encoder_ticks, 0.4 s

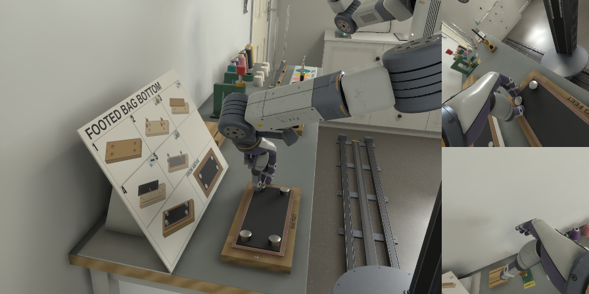R joints 39 64 4 116 -113 84 -91, 544 -362 459, 49 66 -57, 75 -65 -11, 96, tips 15 -12 123, 21 106 124, 4 106 125, -13 107 122, -28 104 102. L joints 76 46 -101 72 127 -70 -102, 524 242 48, 0 0 -100, 43 90 0, 27, tips 15 -26 124, 24 -68 125, 7 -68 125, -10 -40 65, -22 -39 59. Torso joints 782. Base. Camera 576 1036 515, 5 -90 -43, -100 -6 2
2491,2771,2091,3373,762,3003,1013,96,15,-12,123,21,106,124,4,106,125,-13,107,122,-28,104,102,2916,2566,896,2873,3489,1251,890,27,15,-26,124,24,-68,125,7,-68,125,-10,-40,65,-22,-39,59,782,0,0,2048

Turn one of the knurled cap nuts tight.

2494,2772,2089,3373,763,3004,1013,96,15,-12,123,21,106,124,4,106,125,-13,107,122,-28,104,102,2944,2720,852,3103,3436,1487,1179,27,15,-26,124,24,-68,126,7,-68,125,-10,-40,66,-21,-39,59,781,0,0,2048
